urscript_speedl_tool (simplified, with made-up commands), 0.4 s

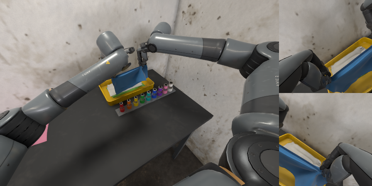R 12 318 600, -7 100 0, -52 -4 86, 0, tips 13 39 121, 23 47 124, 6 54 123, -13 47 121. L -143 325 503, 1 100 5, 53 3 -85, 0, tips 17 -36 123, 24 -49 125, 6 -44 123, -13 -48 121. Base. Camera 1312, 0 68 74, 100 0 0

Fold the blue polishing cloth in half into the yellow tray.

right: speedl(in_tool([0.003, -0.001, 0.045, 0.00, 0.00, 0.00]), a=5)
right: rq_move(255)
right: set_thumb([0.000, 0.000, 0.000])
right: set_index([0.000, 0.000, 0.000])
right: set_middle([0.000, 0.000, 0.000])
right: set_ring([0.000, 0.000, 0.000])
left: speedl(in_tool([-0.002, 0.001, 0.027, 0.00, 0.00, 0.00]), a=5)
left: rq_move(255)
left: set_thumb([0.000, 0.000, 0.000])
left: set_index([0.000, 0.000, 0.000])
left: set_middle([0.000, 0.000, 0.000])
left: set_ring([0.000, 0.000, 0.000])
set_base([0.000, 0.000, 0.000])
